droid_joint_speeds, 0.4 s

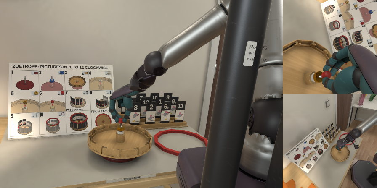R joints 8 35 56 116 -78 16 37, 417 317 145, 14 -7 -99, 43 90 0, 9, tips 14 35 124, 24 60 125, 6 59 125, -10 42 56, -22 41 51. Torso joints 699. Base. Camera -407 314 460, 96 -7 -26, -5 -100 8

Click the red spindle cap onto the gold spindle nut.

[0.03, 0.00, 0.02, 0.01, 0.02, -0.01, -0.01, 1.00, 0.000, 0.000, 0.000, 0.000, 0.000, 0.000, 0.000, 0.000, 0.000, 0.000, 0.000, 0.000, 0.000, 0.000, 0.000, 0.000, 0.000, 0.000, 0.000]
